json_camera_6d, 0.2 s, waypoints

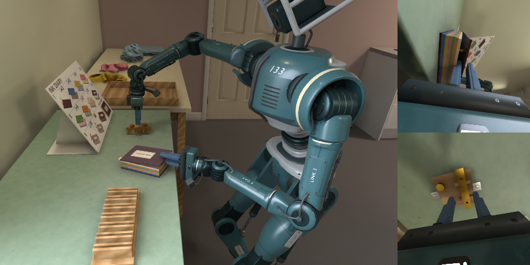R -269 -57 1293, -6 89 44, 12 45 -89, 40. L -126 89 1045, -95 -19 25, 6 -89 -45, 12. Base. Camera 604, 5 -89 -45
{"right": {"position": [-0.269, -0.057, 1.293], "rotation": [0.991, 0.001, 0.137, 0.122, 0.448, -0.886], "gripper": 0.040}, "left": {"position": [-0.126, 0.089, 1.045], "rotation": [-0.313, 0.414, -0.855, 0.057, -0.890, -0.453], "gripper": 0.012}, "base": [0.000, 0.000, 0.000]}

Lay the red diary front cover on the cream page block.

{"right": {"position": [-0.270, -0.046, 1.298], "rotation": [0.991, 0.001, 0.137, 0.122, 0.448, -0.885], "gripper": 0.040}, "left": {"position": [-0.126, 0.091, 1.046], "rotation": [-0.313, 0.415, -0.854, 0.055, -0.890, -0.452], "gripper": 0.018}, "base": [0.000, 0.000, 0.000]}
